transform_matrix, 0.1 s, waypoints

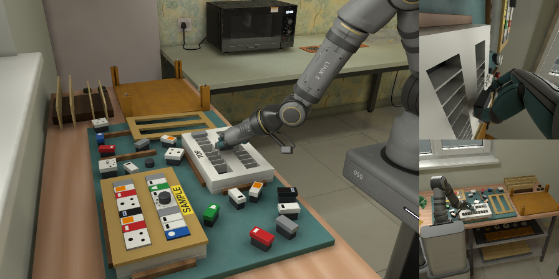R 422 -257 881, -1 -74 -67, 100 -2 1, 19, tips 13 17 104, 13 61 105, 5 37 53. Base. Camera 755 488 1321, -32 -83 -46, -93 36 0
matrix: 0.020 1.000 -0.013 0.422 0.667 -0.023 -0.744 -0.257 -0.744 0.006 -0.668 0.881; gripper: 0.019; thumb: 0.013 0.017 0.104; index: 0.013 0.061 0.105; middle: 0.005 0.037 0.053
base: 0.000 0.000 0.000

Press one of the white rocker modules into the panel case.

matrix: 0.019 1.000 -0.019 0.422 0.674 -0.027 -0.738 -0.257 -0.739 0.001 -0.674 0.878; gripper: 0.005; thumb: 0.014 0.033 0.101; index: 0.014 0.047 0.102; middle: 0.005 0.037 0.054
